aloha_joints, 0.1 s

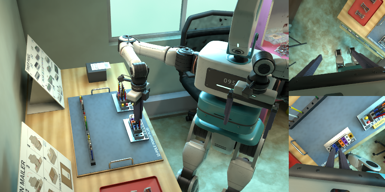R joints 98 89 -90 136 -85 95 -44, 293 -347 111, 0 0 -100, -100 -2 0, 15. L joints 135 35 -98 106 -50 98 -109, 350 130 314, 0 0 -100, 0 -100 0, 128. Torso joints 312. Base. Camera 1253 233 1035, -71 -40 -58, -51 86 2
[2.349, 0.619, -1.704, 1.856, -0.874, 1.706, -1.898, 1.00, 1.717, 1.556, -1.579, 2.373, -1.476, 1.664, -0.767, 0.11, 0.312, 0.000, 0.000, 0.000]

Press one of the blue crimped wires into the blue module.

[2.348, 0.619, -1.704, 1.857, -0.874, 1.705, -1.898, 1.00, 1.720, 1.555, -1.575, 2.367, -1.469, 1.671, -0.770, 0.15, 0.312, 0.000, 0.000, 0.000]
